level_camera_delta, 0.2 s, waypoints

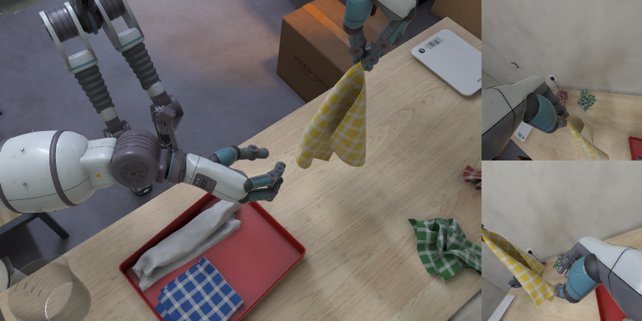R 53 711 407, 74 40 54, 59 0 -81, 24, tips 21 36 153, 30 80 155, 6 80 154. L 201 499 484, 0 99 -11, -98 2 19, 0, tips 20 -51 153, 32 -63 155, 6 -58 154. Base. Camera 1790, 0 87 50, 100 0 0

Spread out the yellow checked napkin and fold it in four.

R499500499500500501501t500500500i500500500m500500501 L499499494483471498500t506465484i496526488m501509495 B500500500
